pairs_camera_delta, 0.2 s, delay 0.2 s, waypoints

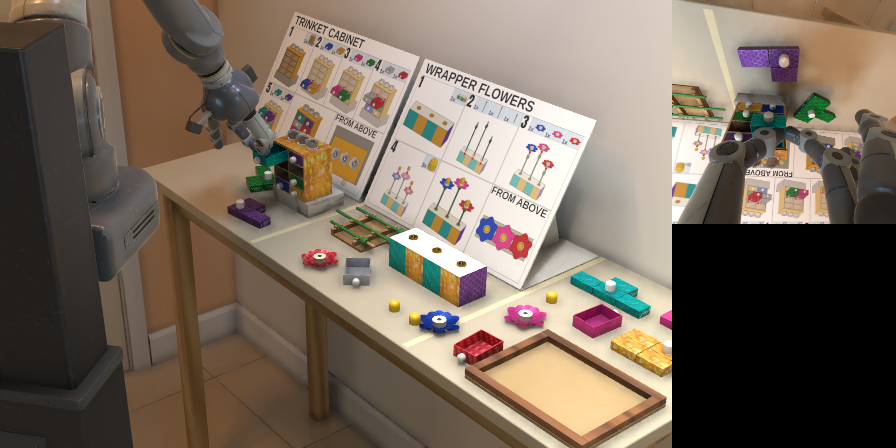R -146 -146 1979, 36 64 68, -66 -34 67, 0, tips 0 -10 175, 30 100 174, 0 9 177, -30 94 177. Base. Camera 1680, -2 -89 -45

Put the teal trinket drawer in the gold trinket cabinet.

position x=+6 y=-2 z=+4 rotation rx=-0.2 ry=-0.1 rz=+0.5 thumb thumb_x=+0 thumb_y=+7 thumb_z=-3 index index_x=+0 index_y=-4 index_z=+2 middle middle_x=+0 middle_y=-13 middle_z=-5 ring ring_x=+0 ring_y=+1 ring_z=+0 | base forward=+0 left=+0 turn_left=+0.1
